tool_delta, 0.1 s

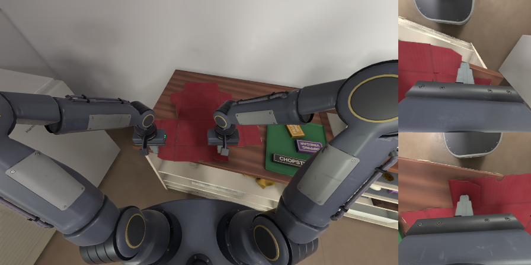R 89 585 321, 0 100 0, -100 0 0, 0. L -182 589 321, -1 100 0, -100 -1 -1, 0. Base. Head 0 55. Camera 1405, 0 82 57, 100 0 0

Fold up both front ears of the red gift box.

R500500505500500500500 L499493487501500500500 B500500500
